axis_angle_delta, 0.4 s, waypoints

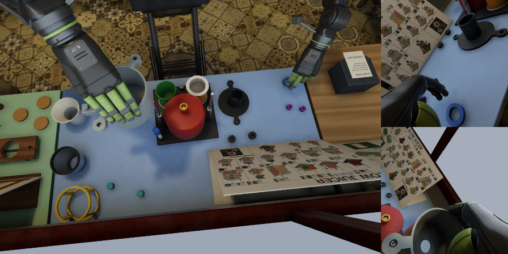R 506 -135 1124, 1 0 -100, 87 49 1, 96, tips 16 -24 117, 21 112 121, 4 109 124, -12 105 122, -28 102 104. L 362 437 811, 3 2 -100, -84 54 -1, 60, tips 15 -10 125, 24 -84 126, 6 -85 125, -10 -40 66, -21 -39 60. Base. Camera 722 1 1513, -29 2 -96, 13 99 -2

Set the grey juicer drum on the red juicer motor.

right position: -0.8 4.5 1.3; rotation: 0.00 0.00 -1.00 17.7; thumb: -0.4 1.4 0.4; index: -0.1 -2.1 0.6; middle: 0.0 -1.3 0.1; ring: 0.1 -0.4 0.1; little: 0.0 0.1 0.0
left position: 0.0 0.0 0.0; gripper: 6.0; thumb: 0.0 0.0 0.0; index: 0.0 0.0 0.0; middle: 0.0 0.0 0.0; ring: 0.0 0.0 0.0; little: 0.0 0.0 0.0
base: 0.0 0.0 0.0
